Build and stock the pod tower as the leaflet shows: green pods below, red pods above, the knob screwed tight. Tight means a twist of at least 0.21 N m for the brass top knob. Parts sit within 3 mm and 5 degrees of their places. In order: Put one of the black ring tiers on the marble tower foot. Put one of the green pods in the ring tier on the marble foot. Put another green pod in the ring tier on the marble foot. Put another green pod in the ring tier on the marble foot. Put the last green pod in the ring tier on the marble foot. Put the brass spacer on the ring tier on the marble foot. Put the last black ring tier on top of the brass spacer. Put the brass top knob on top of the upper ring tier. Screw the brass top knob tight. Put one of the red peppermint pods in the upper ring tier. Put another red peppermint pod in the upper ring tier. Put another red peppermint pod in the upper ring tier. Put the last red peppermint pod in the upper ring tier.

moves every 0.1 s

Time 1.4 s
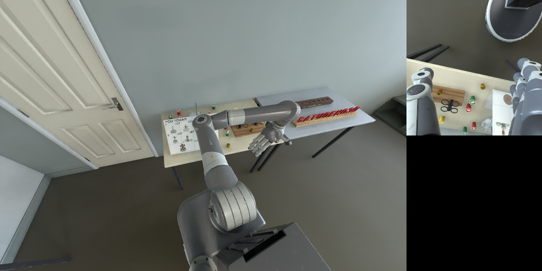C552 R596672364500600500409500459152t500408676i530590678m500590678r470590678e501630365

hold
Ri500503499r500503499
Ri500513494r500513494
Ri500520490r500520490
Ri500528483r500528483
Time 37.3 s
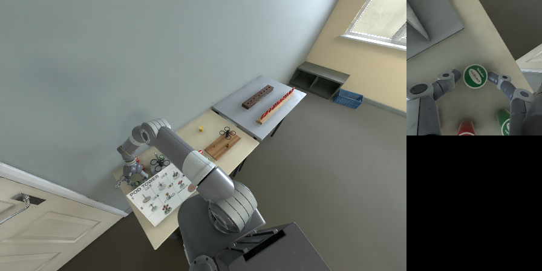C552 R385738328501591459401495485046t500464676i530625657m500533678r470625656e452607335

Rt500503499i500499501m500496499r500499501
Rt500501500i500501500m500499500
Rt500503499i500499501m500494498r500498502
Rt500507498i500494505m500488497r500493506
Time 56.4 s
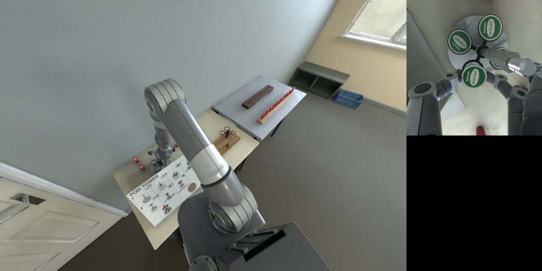C552 R432722363482598501475494597034t500469675i530594676m500527677r470594677e472564332

R500510499
hold
hold
hold
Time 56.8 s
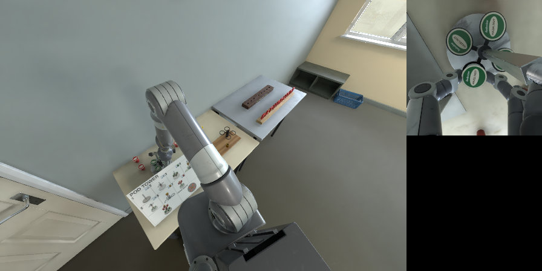C552 R432725363482598501475494597034t500469675i530594676m500527677r470594677e471566333

Rt500507498m500490497
R500500500t500502499m500497499
Rt500499500m500501500
Rt500498500m500502500
R500501500t500497500m500503500
Rt500496500m500504500
R500501500t500492500i500513493m500508500r500515492
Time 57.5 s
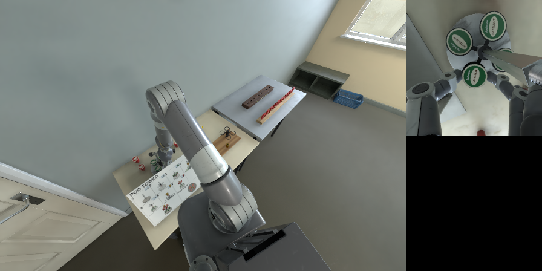C552 R432725363482598501475494597043t500465676i530594676m500532678r470595677e471566333

R500501500i500522488r500520488
Rr500521487
Rt500498500i500513492r500515489
Ri500511492r500511492
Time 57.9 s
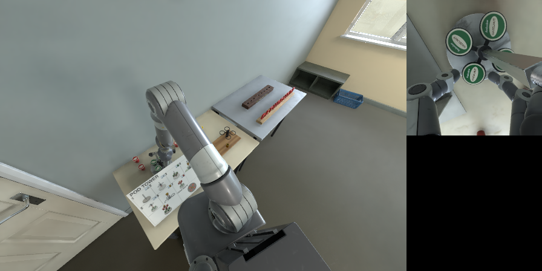C552 R432725363482598501475494597054t500460675i530617663m500538678r470618662e471567334

Rr500507494
Ri500505495
R500501502i500502498r500501499
R500502503i500502498r500503497
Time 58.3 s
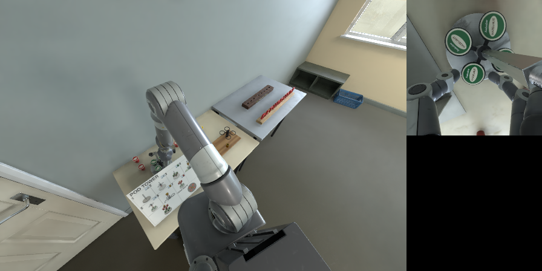C552 R432726364482598501475494597054t500460675i530621660m500538678r470620661e471567334

R499502504i500503497r500503497
R499500504i500504496r500505496
R499499504i500504496
R499500504r500505496
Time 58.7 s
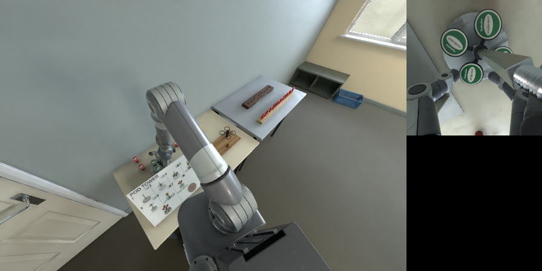C552 R431726365482598501475494597055t500460676i530621660m500538678r470622659e471568334

Rr500504496
Rr500502498
R500500498t500500501
R501500496
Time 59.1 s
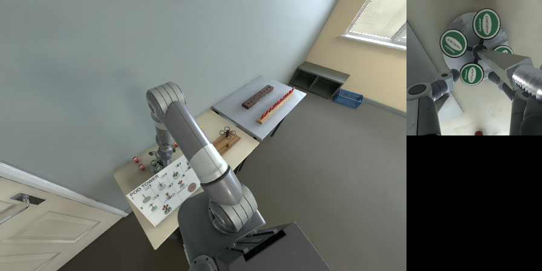C552 R431726365482598501475494597055t500459676i530621660m500538678r470625657e471568334

R501500497
hold
hold
R508493505500503500500t500502499i500503497m500498500r500499501
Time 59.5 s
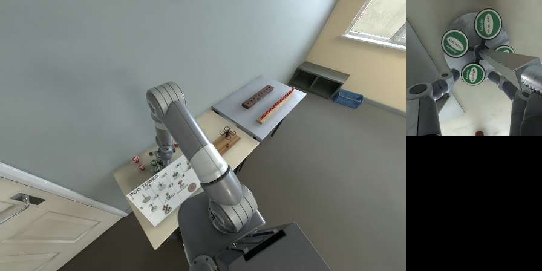C552 R432726365482598501476494597055t500459676i530621660m500538678r470625657e471568334

R518486512500507500500t500506499i500501499m500493499r500496503
R529486521500511501500t500502499i500503497m500498500r500499500
R537489527500513501500t500506499i500502498m500493499r500498502
R541493529499513500500t500500501i500505496m500502501r500503498
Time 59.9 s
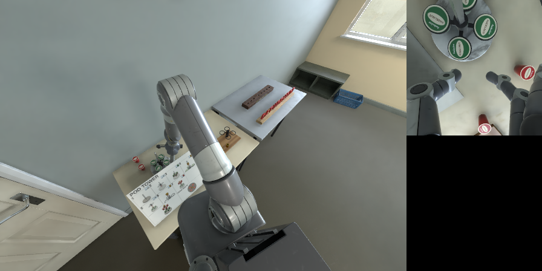C552 R445720375481598505493494600045t500464675i530620662m500532677r470623658e479563336

R542495529499514500500t500499501i500503497
R544497529500514500500i500505496
R545498528500514500500t500499500i500505496
R545499527500514500500
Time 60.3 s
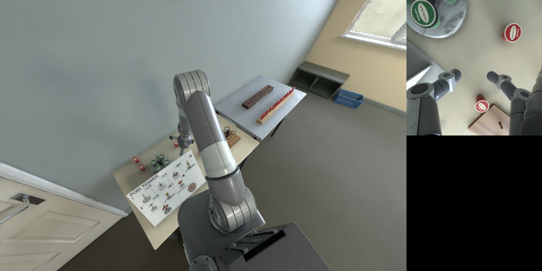C552 R465719388483598508515494599049t500462676i530623658m500535678r470625657e491562342

R545499525500514501500i500503497e523501510
R547500522500514501500e524501510
R548501521500514500500e526502510
R549502520500514500500e527503510
